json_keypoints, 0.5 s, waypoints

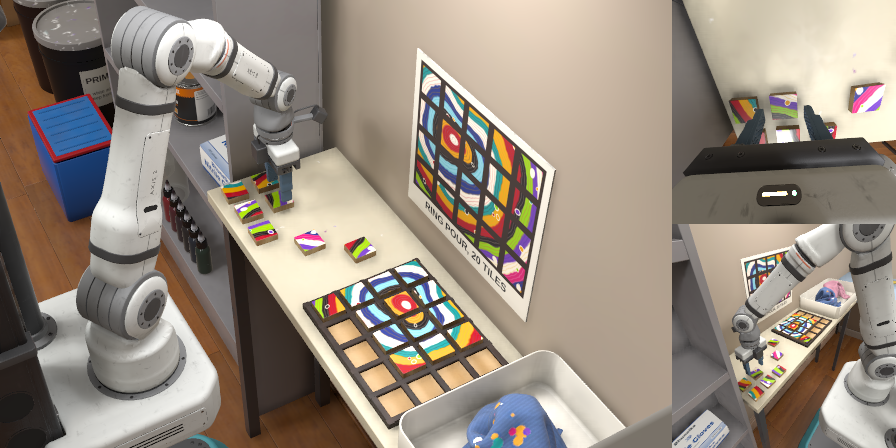R 446 215 848, 1 0 -100, -6 -100 0, 56. Camera -172 -1079 2057, 37 64 -68, 87 -50 0
{"arm": {"points": [444.1, 214.4, 967.6, 447.9, 252.5, 847.7, 443.2, 176.6, 847.6]}}

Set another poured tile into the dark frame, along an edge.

{"arm": {"points": [444.0, 214.6, 941.2, 447.3, 252.9, 821.3, 442.3, 177.0, 821.0]}}
